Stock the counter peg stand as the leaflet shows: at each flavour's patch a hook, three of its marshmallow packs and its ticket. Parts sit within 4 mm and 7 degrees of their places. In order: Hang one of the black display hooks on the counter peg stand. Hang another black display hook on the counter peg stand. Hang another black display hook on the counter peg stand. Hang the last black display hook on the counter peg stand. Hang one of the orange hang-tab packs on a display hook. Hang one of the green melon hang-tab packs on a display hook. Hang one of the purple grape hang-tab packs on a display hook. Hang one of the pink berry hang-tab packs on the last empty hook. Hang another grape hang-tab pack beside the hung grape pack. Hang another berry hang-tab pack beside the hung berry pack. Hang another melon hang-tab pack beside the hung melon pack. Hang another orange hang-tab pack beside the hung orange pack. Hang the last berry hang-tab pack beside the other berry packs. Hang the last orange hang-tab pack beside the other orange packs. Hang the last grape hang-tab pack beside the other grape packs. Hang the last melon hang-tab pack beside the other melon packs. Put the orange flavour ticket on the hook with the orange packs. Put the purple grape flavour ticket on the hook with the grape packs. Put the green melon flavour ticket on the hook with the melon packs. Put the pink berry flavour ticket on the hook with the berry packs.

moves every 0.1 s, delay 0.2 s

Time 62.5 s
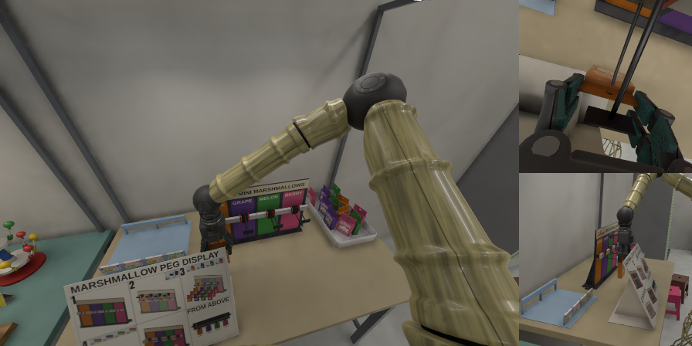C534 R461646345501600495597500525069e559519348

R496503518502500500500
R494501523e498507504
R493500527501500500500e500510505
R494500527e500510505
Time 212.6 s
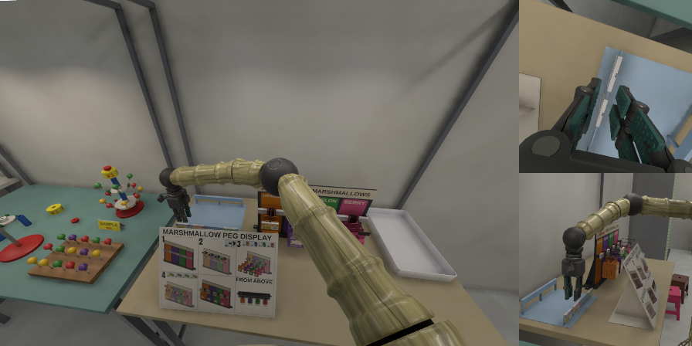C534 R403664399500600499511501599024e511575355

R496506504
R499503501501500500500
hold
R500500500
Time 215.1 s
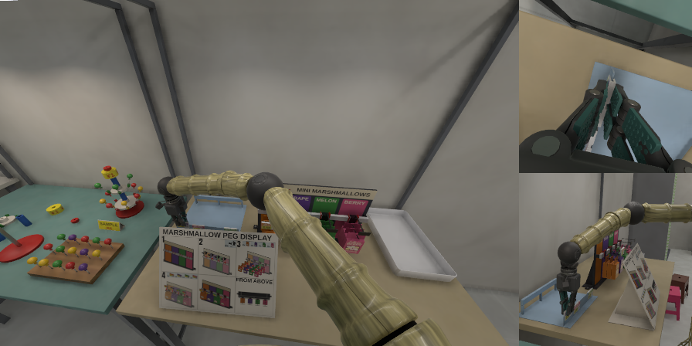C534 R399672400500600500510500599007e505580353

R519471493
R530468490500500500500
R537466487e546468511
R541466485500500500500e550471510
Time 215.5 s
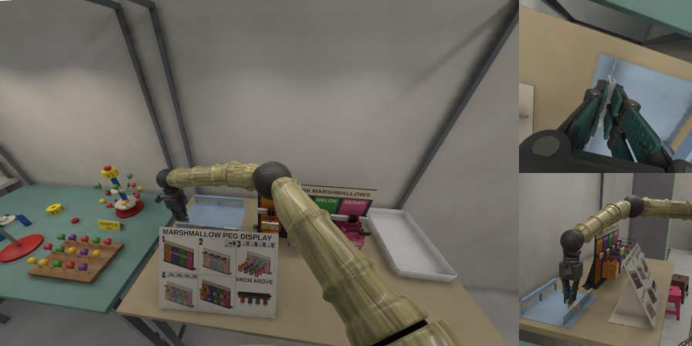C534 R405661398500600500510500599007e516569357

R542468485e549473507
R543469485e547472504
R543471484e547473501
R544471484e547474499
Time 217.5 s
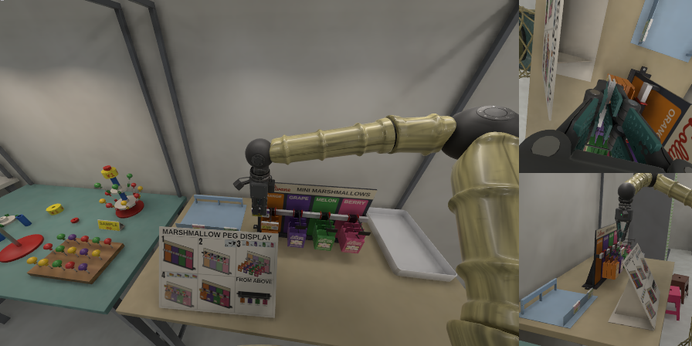C534 R505615363500600503510497599007e624533334

R550505481e547512466
R545509485e541514469
R538511489e534514473
R527512495500500499500
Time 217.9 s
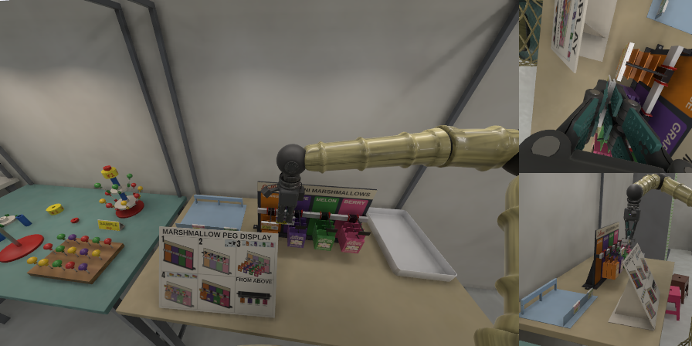C534 R527616355500600503510497599007e644538320

R516511498
R507506500
hold
hold
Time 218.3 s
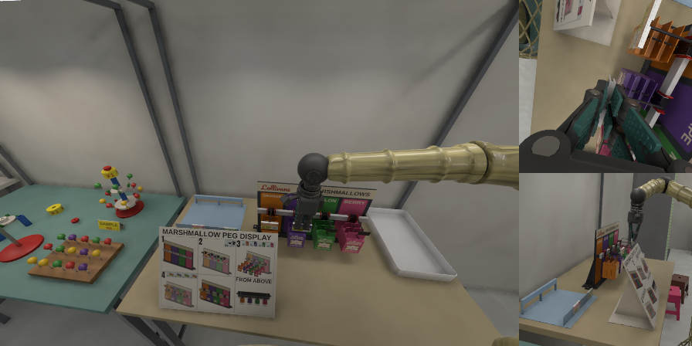C534 R537621353500600503510497599007e650542314

hold
R501504507
R501508515
R501509516
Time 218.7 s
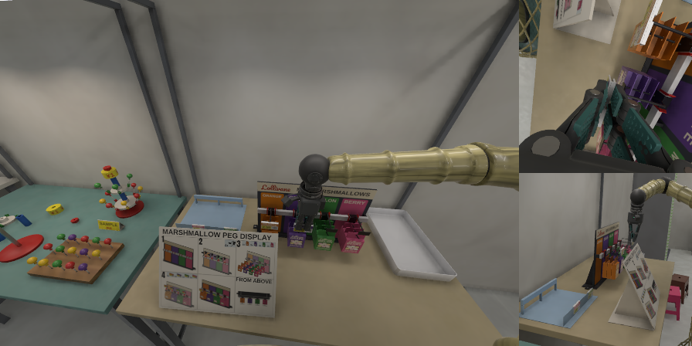C534 R538622354501600503510497599007e650542314

R501507513
R501506508e499506503
R500507503e500507503
R500509501
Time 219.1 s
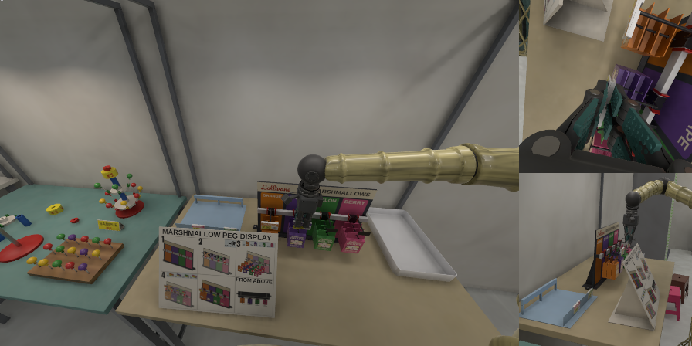C534 R539625359501600503510497599007e649544316

R499510501
R499510500
R499509500
R500508500
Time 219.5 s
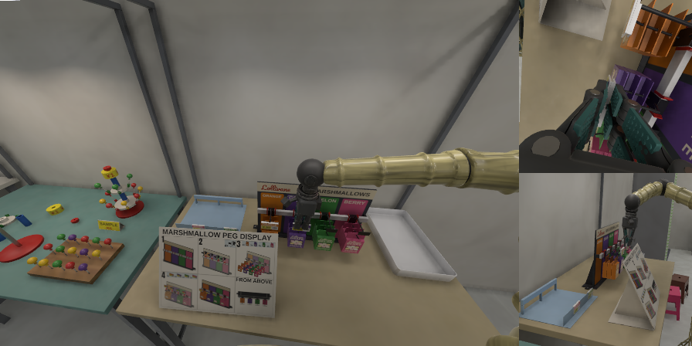C534 R538629360501600503510497599008e649546317

hold
hold
R500500500
R500498501
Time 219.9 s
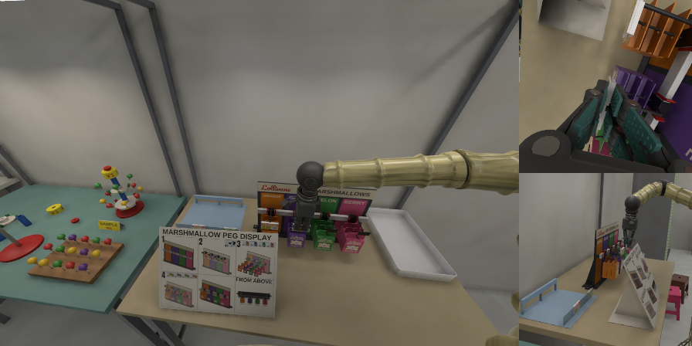C534 R538631360501600503510497599008e649546318

R499498501
R498499500
R498502500
R499505500
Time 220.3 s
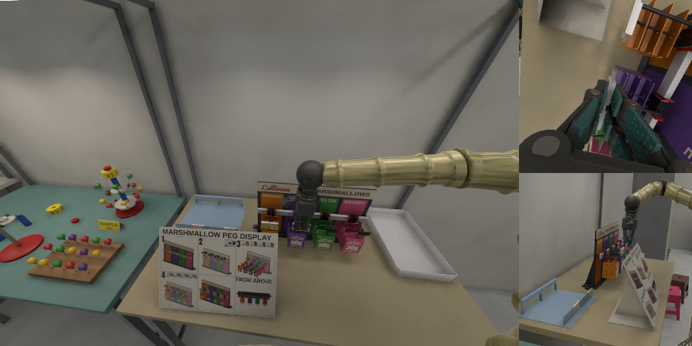C534 R538630360501600503510497599007e648545318

R500507500
R500506500
R499503500
hold
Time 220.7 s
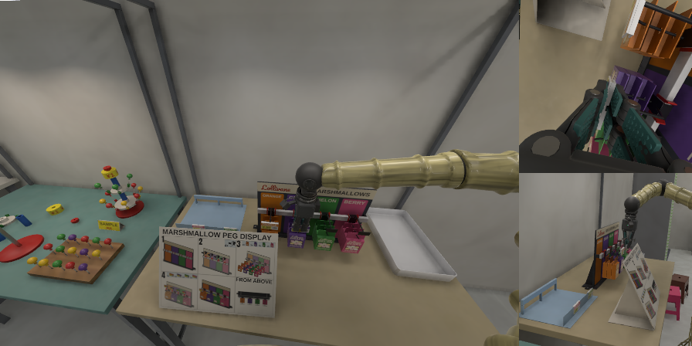C534 R538632360501600503510497599007e648546318

hold
R500501500500500500516
hold
hold
R499500500
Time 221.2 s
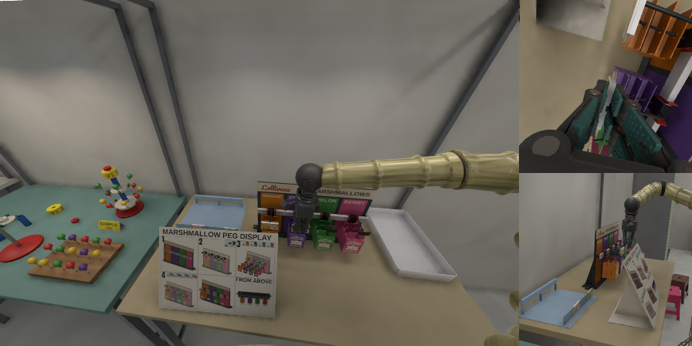C534 R538633360500600503510497599022e648546318

R499498500e499503501
R499490500e500500499
R499482500
R497480500
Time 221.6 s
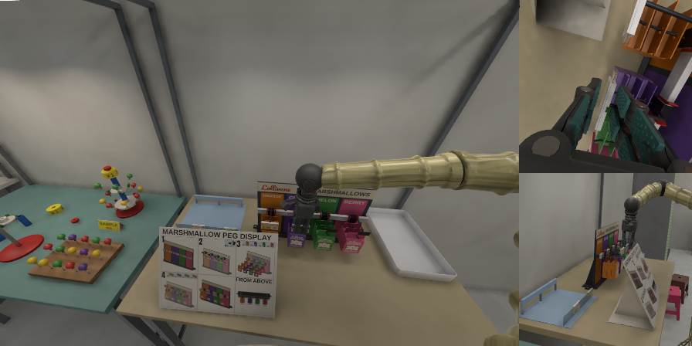C534 R538632360501600503510497599024e648546318

R492482501
R478484505
R463486510499500500500e469488526
R452490513e458490534
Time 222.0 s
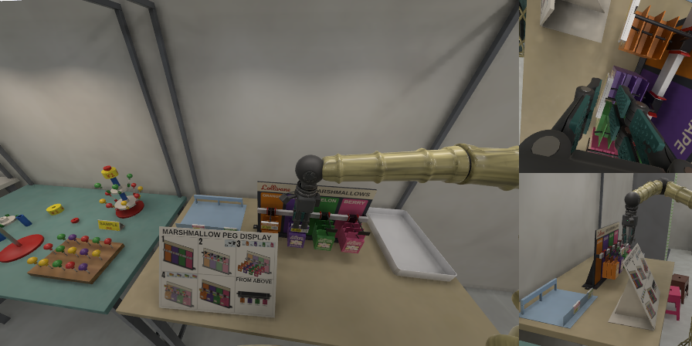C534 R535624361500600503510497599024e645541320

R448494514e453491535
R448497513e454492532
R447500513500500500503e450495532
R446504513e450498530
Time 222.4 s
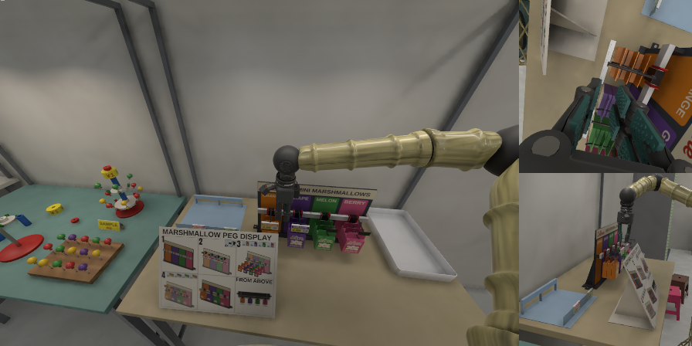C534 R515620366501600502510498599024e626537334

R447509513500500501500e452502527
R452518513e455508525
R458526514500500501500e457514523
R463535518e461519521
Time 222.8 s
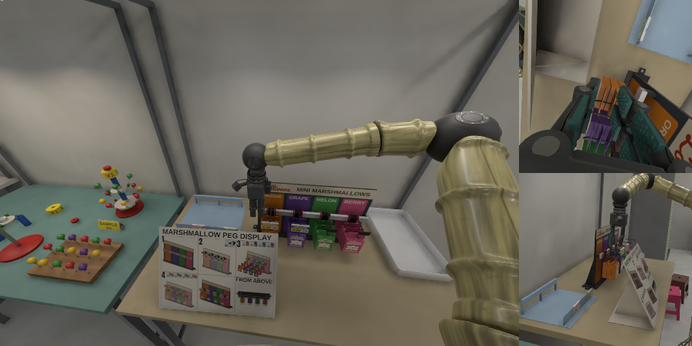C534 R492623372501600501510499599027e604538347

R469540522e466524519
R473542523e469527517
R476542523500500501500e470528515
R478543524e472528513
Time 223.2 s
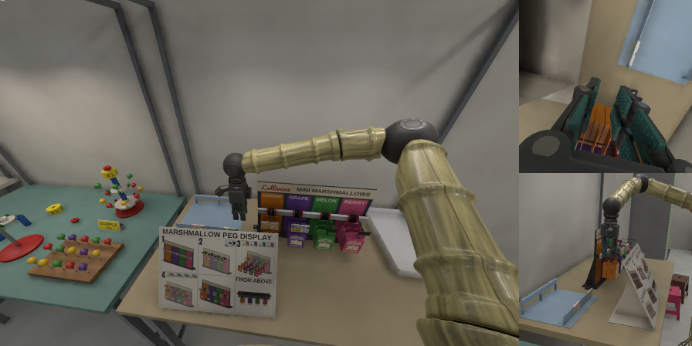C534 R476638379501600500510499599027e588548355

R479544524e472530512
R481544522e474530510
R484541518e476528508
R491531512e485522505
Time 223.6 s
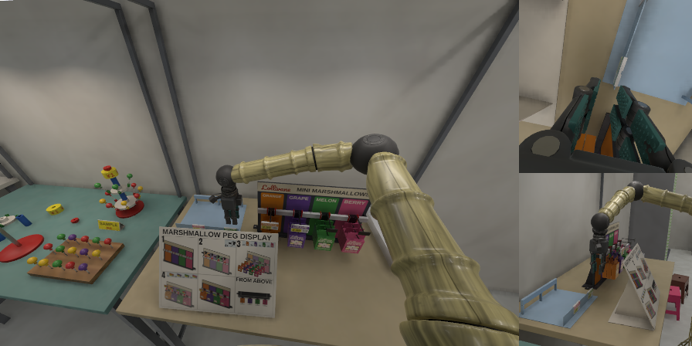C534 R466657389500600500510500599027e575560361

R496521507
R499510503
R500503500500500500500
hold
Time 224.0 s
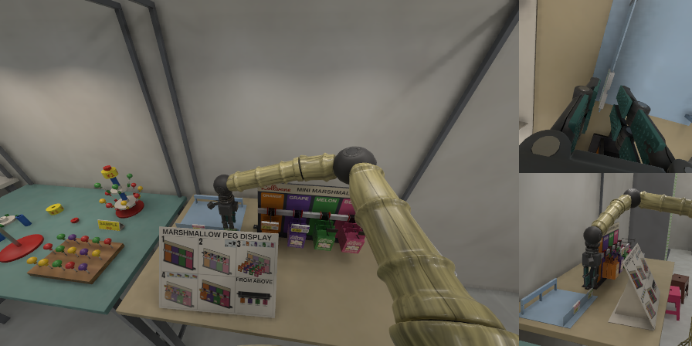C534 R462669394500600500510500599027e570567362

hold
R501506500500500500493
R501512500
R500516500
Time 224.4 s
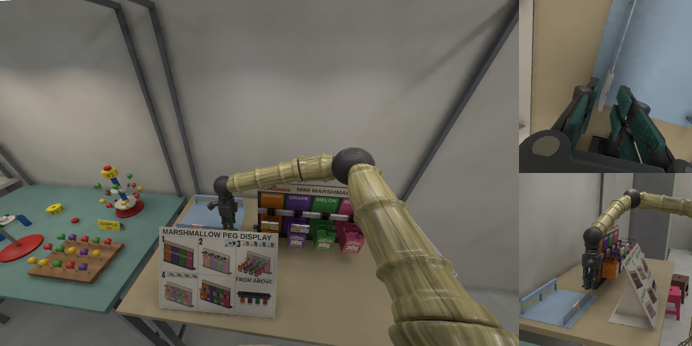C534 R462669394500600500510500599027e570567362

R500515500
R500513500e499511501
R500510500
R500506500
